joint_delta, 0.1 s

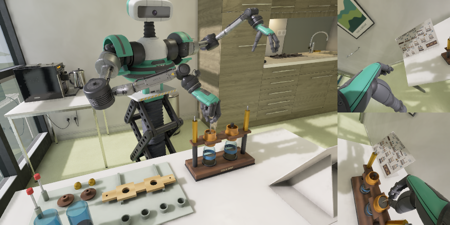R joints 63 40 -66 113 42 -73 48, 499 -46 984, 4 4 -100, 94 34 5, 5, tips 14 35 124, 24 55 126, 6 54 125, -10 43 56, -22 41 51. L joints 88 98 -56 103 93 -81 6, 410 489 1205, 0 0 -100, -100 1 0, 96, tips 15 12 123, 21 -106 124, 4 -106 125, -13 -107 122, -28 -104 102. Torso joints 308. Base. Camera 952 -597 1309, -74 55 -38, 62 79 -5

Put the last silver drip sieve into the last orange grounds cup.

R495500498498495505501495t503511497i497490496m500498499r500500500l500500500 B500500500
